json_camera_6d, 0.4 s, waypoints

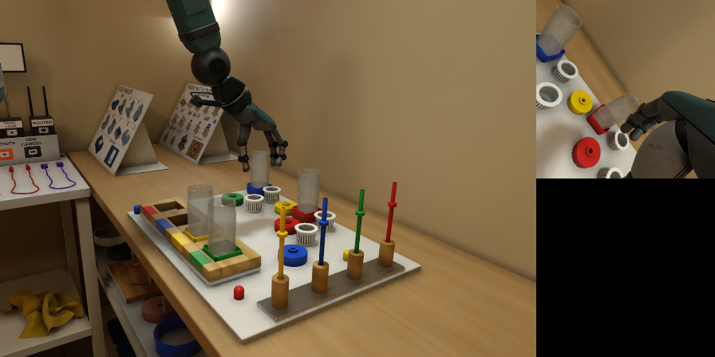R -15 -34 914, 8 98 17, 77 -17 61, 66, tips 15 6 124, 21 87 125, 4 87 125. Base. Camera 418, 2 -95 -30
{"arm": {"position": [-0.015, -0.034, 0.914], "rotation": [-0.631, -0.083, 0.771, 0.771, -0.170, 0.613], "gripper": 0.066, "thumb": [0.015, 0.006, 0.124], "index": [0.021, 0.087, 0.125], "middle": [0.004, 0.087, 0.125]}, "base": [0.000, 0.000, 0.000]}

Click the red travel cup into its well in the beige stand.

{"arm": {"position": [0.097, -0.045, 1.004], "rotation": [-0.757, 0.101, 0.646, 0.616, -0.220, 0.756], "gripper": 0.065, "thumb": [0.015, 0.006, 0.124], "index": [0.021, 0.088, 0.125], "middle": [0.004, 0.087, 0.125]}, "base": [0.000, 0.000, 0.000]}
